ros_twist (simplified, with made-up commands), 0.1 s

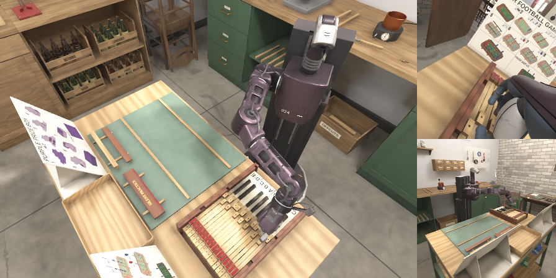R 628 76 107, 7 13 -99, 91 -41 1, 22, tips 13 16 91, 13 63 91, 5 37 61, -8 34 54, -18 33 49. Base. Camera 967 8 967, -56 -27 -78, -44 90 0

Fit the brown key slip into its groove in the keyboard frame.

twist: {linear: {x: 0.000, y: 0.000, z: 0.000}, angular: {x: 0.00, y: 0.00, z: 0.00}}
gripper: {position: 0.023}
thumb: {thumb_x: 0.000, thumb_y: 0.000, thumb_z: 0.000}
index: {index_x: 0.000, index_y: 0.000, index_z: 0.000}
middle: {middle_x: 0.000, middle_y: 0.000, middle_z: 0.000}
ring: {ring_x: 0.000, ring_y: 0.000, ring_z: 0.000}
little: {little_x: 0.000, little_y: 0.000, little_z: 0.000}
cmd_vel: {linear: {x: 0.000, y: 0.000}, angular: {z: 0.00}}
